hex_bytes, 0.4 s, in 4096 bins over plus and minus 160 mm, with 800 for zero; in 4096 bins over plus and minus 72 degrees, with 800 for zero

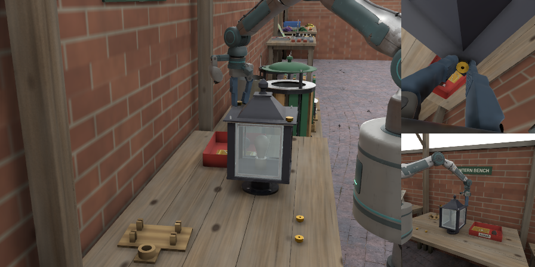R 133 380 1663, 0 100 0, -97 0 -26, 22. Base. Camera 684, 0 29 96, 100 1 0

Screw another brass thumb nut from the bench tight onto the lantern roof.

7927CD8018097FBD8DCB4800800800
